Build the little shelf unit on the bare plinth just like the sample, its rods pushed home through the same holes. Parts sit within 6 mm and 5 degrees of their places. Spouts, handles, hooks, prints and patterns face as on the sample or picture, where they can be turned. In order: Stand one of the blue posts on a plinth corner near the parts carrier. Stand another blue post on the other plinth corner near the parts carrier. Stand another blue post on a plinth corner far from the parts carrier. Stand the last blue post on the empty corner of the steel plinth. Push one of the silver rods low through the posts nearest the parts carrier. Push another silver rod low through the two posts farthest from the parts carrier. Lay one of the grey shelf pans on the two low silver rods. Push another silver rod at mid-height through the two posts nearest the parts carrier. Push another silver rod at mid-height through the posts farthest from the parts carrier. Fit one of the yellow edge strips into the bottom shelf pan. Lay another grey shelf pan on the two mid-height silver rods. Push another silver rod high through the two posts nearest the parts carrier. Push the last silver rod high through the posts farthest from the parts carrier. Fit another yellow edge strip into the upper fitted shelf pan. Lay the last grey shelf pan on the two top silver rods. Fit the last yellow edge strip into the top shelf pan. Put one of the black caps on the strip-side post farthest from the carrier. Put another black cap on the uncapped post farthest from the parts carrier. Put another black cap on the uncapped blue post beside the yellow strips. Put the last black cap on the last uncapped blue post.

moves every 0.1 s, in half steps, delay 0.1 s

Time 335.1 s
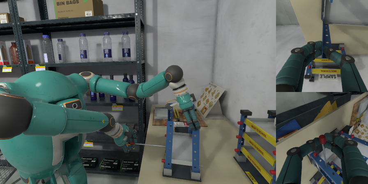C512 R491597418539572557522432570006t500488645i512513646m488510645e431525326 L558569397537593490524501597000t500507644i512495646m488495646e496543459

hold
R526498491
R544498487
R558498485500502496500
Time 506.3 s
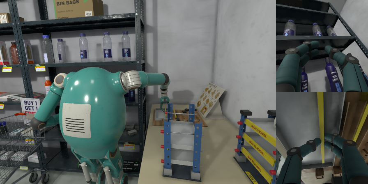C512 R563624597505598482599493488006t500489643i512512647m488512647e548538539 L394553578539417540590527467013t500515645i512485646m488485646e329598493

hold
hold
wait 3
R500502500
R500506500
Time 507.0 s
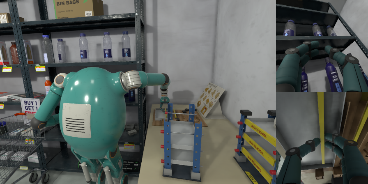C512 R563624597505598482599493488008t500488643i512513647m488513647e548538539 L394553578539417540590527467013t500515645i512485646m488485646e329598493

R500510500
R500508500
hold
hold
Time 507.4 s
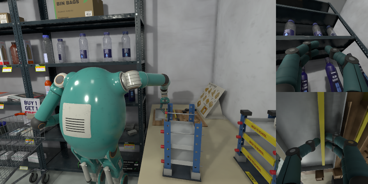C512 R563626597505598482599493488008t500488643i512513647m488513647e548539539 L394553578539417540590527467013t500515645i512485646m488485646e329598493

Rt500500502i500496500m500496500
Ri500495500m500495500
Rt500501502
Rt500499501i500499500m500499500
R500502500t500510496i500493497m500493497
Rt500519490i500486493m500485493
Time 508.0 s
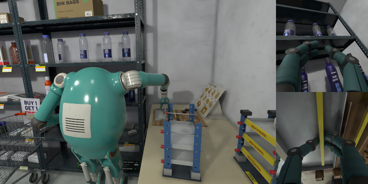C512 R563626597505598482599493488006t500487646i512510647m488510647e548539539 L394553578539417540590527467013t500515645i512485646m488485646e329598493

Rt500526484i500480489m500480489
Rt500524486i500481490
Rt500524486i500480490m500480490
hold
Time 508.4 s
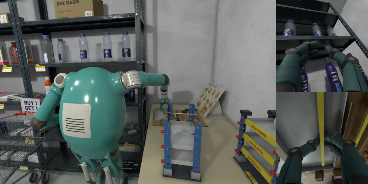C512 R563626597505598482599493488002t500490644i512509646m488509646e548539539 L394553578539417540590527467013t500515645i512485646m488485646e329598493

hold
R500488500e502486500
R500476500e506476498
R500466500e508474494
R500464498e508476494
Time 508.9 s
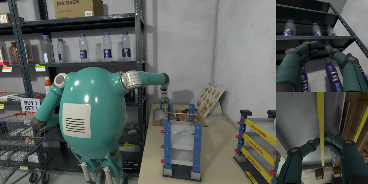C512 R563623597505598482599493488002t500490644i512509646m488509646e549535539 L394553578539417540590527467013t500515645i512485646m488485646e329598493

R500466500
R500476500
R500486500
hold
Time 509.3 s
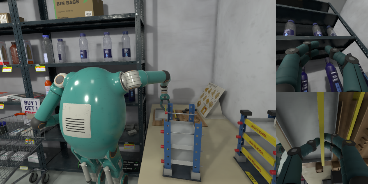C512 R563617597505598482599493488002t500490644i512509646m488509646e550532538 L394553578539417540590527467013t500515645i512485646m488485646e329598493

hold
hold
R492490488500498500500
R483478474500496500500
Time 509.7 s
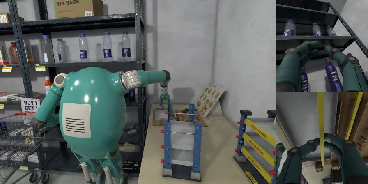C512 R562615596505598482599493489002t500490644i512509646m488509646e551531536 L394553578539417540590527467013t500515645i512485646m488485646e329598493

R475460459502492500500
R467448445500488502500
R460440437500486502500
R456438435500486502500e528440437
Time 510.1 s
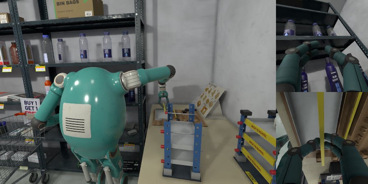C512 R556605585506598484600493497002t500490644i512509646m488509646e559519525 L394553578539417540590527467013t500515645i512485646m488485646e329598493

R456436433500486500500
R456438431500486500500
R456438431500484502500
R456436433500484502500
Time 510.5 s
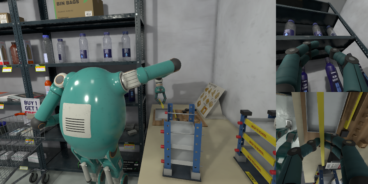C512 R547591570508599486599493508002t500490644i512509646m488509646e564509510 L394553578539417540590527467013t500515645i512485646m488485646e329598493

R456436433500486502500
R456438433500486500500
R458440435498486500500
R463446443498488502500
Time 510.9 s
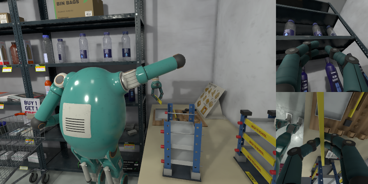C512 R538577555510599488598492518002t500490644i512509646m488509646e566503497 L394553578539417540590527467013t500515645i512485646m488485646e329598493

R473458457498490502500
R483472470500494500500
R490486486500496500500
hold
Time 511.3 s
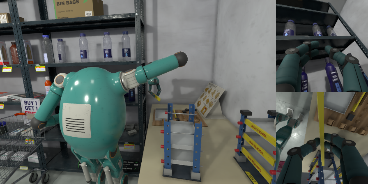C512 R534571548510599489597492524002t500490644i512509646m488509646e566501491 L394553578539417540590527467013t500515645i512485646m488485646e329598493

hold
hold
B499500499
B493499492
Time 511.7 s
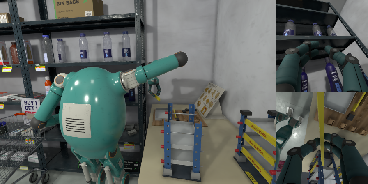C512 R534571548510599488597493524002t500490644i512509646m488509646e566501492 L394553578539417540590527467013t500515645i512485646m488485646e329598493

B482499479
B469499464
B457499451
B447498440
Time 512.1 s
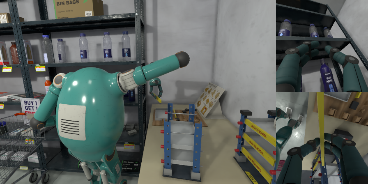C512 R535571532509599487598493516002t500490644i512509646m488509646e564501477 L399553572542417537588527460013t500515645i512485646m488485646e328598493

B442499433
B438499429
B438499429
B439499430
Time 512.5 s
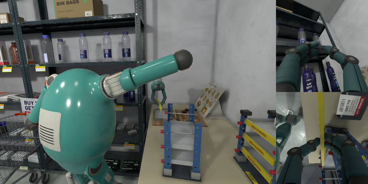C512 R532571479506599486600493493002t500490644i512509646m488509646e546501415 L408553550550417526576527441013t500515645i512485646m488485646e321598489

B445500436
B453499445
B464499457
B476499471
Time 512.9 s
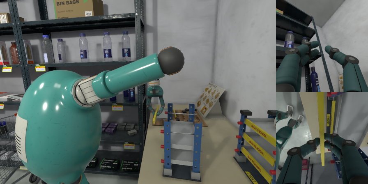C512 R521571442504599485597493477002t500490644i512509646m488509646e525501377 L411552533553417517565527429013t500515645i512485646m488485646e315598488

R504502504 B488499486
hold
hold
hold
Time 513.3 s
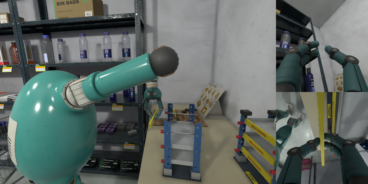C512 R520571437503599485596493474002t500490644i512509646m488509646e521501371 L412553530554417516563527427013t500515645i512485646m488485646e314598488

hold
hold
hold
hold
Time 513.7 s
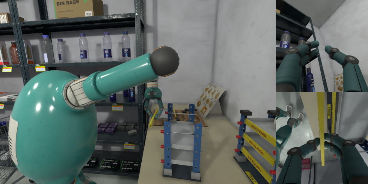C512 R520571437503599485596493474002t500490644i512509646m488509646e521501372 L412553531554417516563527427013t500515645i512485646m488485646e314598488

R518504506500498500500
R536510509502496500500
R556522511502494500500
R570530510502494500500
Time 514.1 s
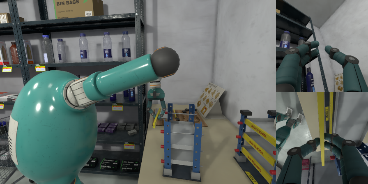C512 R527573439504599486597493477002t500490644i512509646m488509646e522502373 L412553531554417516563527427013t500515645i512485646m488485646e314598488

R568538504
R556542497
R542538491500498498500
R528528491
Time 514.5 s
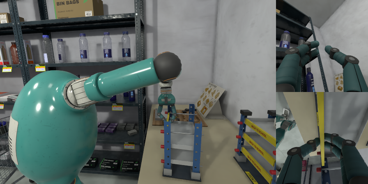C512 R539582439504599486597493479002t500490644i512509646m488509646e524506375 L412553531554417516563527427013t500515645i512485646m488485646e314598488

R516514496
hold
R500500500
hold
R498502500
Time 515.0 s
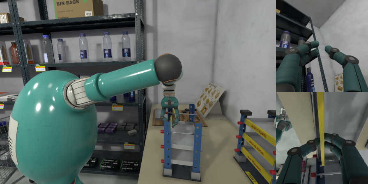C512 R541584438504599486598493479002t500490644i512509646m488509646e524507375 L412553531554417516563527427013t500515645i512485646m488485646e314598488

R490506504498502500500
R484512506494506502500
R484516506494506502500
R488516506496504500500
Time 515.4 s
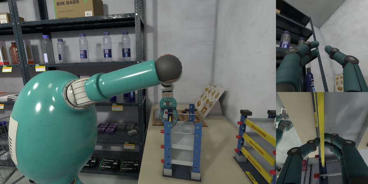C512 R539586439503598483597493476002t500490644i512509646m488509646e525507378 L412553531554417516563527427013t500515645i512485646m488485646e314598488

R492514504
R498512500
R500512498
R500514500
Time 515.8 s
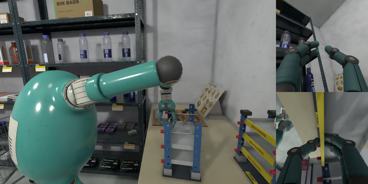C512 R538589440503598482597493476002t500490644i512509646m488509646e526508379 L412553531554417516563527427013t500515645i512485646m488485646e314598488

hold
R500506500
hold
R500506500500500502500
hold
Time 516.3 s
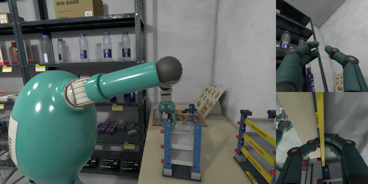C512 R538589440503598482597493476002t500490644i512509646m488509646e526509379 L412553531554417516563527427013t500515645i512485646m488485646e314598488

hold
R500516500
R500526500e502502508
R500534500
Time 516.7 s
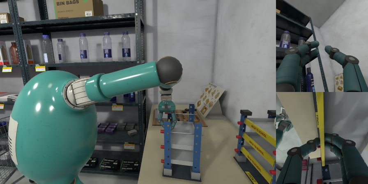C512 R538590440503598482597493476002t500490644i512509646m488509646e526508380 L412553531554417516563527427013t500515645i512485646m488485646e314598488

R500540498
R502538498
hold
hold
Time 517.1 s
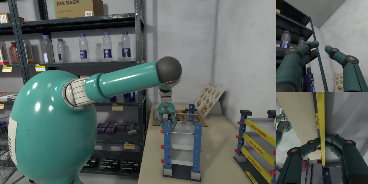C512 R538592440503598483597493476001t500491643i512509645m488510646e526509380 L412553531554417516563527427013t500515645i512485646m488485646e314598488

hold
R500526496496500502500
R500528494494500502500
R500528492494500502500
R500528490494500504500
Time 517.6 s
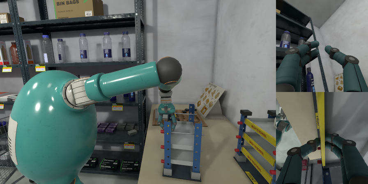C512 R538593440503598480597492476001t500491643i512509645m488510646e527509382 L412553531554417516563527427013t500515645i512485646m488485646e314598488

hold
hold
R498520492
R498514492
R498508494500498500500
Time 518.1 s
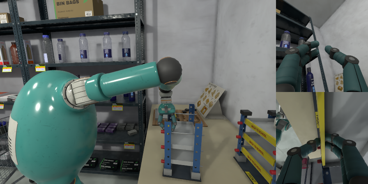C512 R538593440502598479597493477002t500491643i512509645m488510646e527510382 L412553531554417516563527427013t500515645i512485646m488485646e314598488

R498502496
R498502496
hold
hold
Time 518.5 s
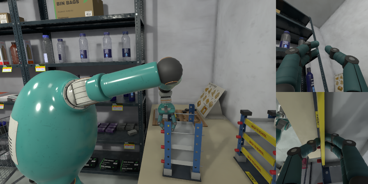C512 R537593439503598479597492477002t500490644i512509646m488510646e527509381 L412553531554417516563527427013t500515645i512485646m488485646e314598488

hold
R498500498t500518491i500484493m500484493
Rt500506497i500494498m500494498
R500500500t500499500i500501500m500501500
Rt500498500i500502500m500502500
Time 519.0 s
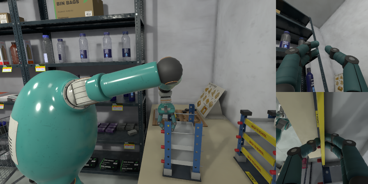C512 R537593439503598479597493477003t500490644i512510646m488510646e527509381 L412552531554417516563527427013t500515645i512485646m488485646e314598488

Rt500498500i500503500m500503500
R500498500t500497500i500503500m500503500
R500484502
R496468502i500503500m500503500
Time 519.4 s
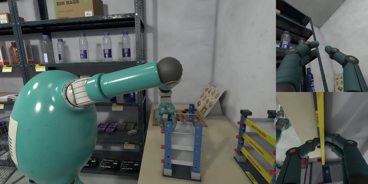C512 R537592439503598479597493477010t500486644i512513646m488513647e527509381 L412552531554417516563527427013t500515645i512485646m488485646e314598488

R484454506t500498500i500503500m500503500
R466446511t500498501
R443456525504502498500t500498501m500502500
R427476538506506496500t500498501
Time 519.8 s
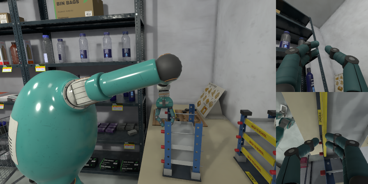C512 R532581441503598480597492477015t500484645i512516646m488516647e525505380 L412552531554417516563527427013t500515645i512485646m488485646e314598488

R421496544508506496500i500501500e505488532
R429510542508506494500e505488540
R445514533508506496500e505496534
R463508523506504498500
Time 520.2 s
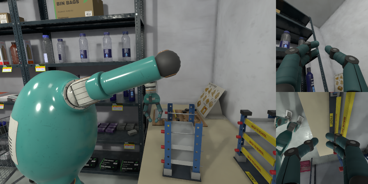C512 R516581450507599485596489472017t500483645i512517646m488517647e526503388 L412553531554417516563527427013t500515645i512485646m488485646e314598488

R482506510
hold
hold
hold
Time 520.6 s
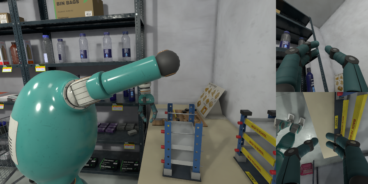C512 R513582452507599487595489471017t500483645i512517646m488517647e527503389 L412553531554417516563527427013t500515645i512485646m488485646e314598488

R500502500 B504501504
B513504517
B526509534
B538514549
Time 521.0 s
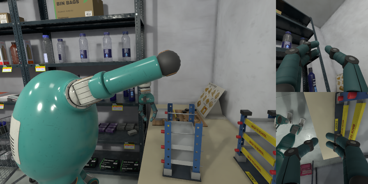C512 R514582461508599488596490476017t500483645i512517646m488517647e532503401 L410552535553417519567527431013t500515645i512485646m488485646e315598488

B547518559
B551520564
B551519565
B545517558
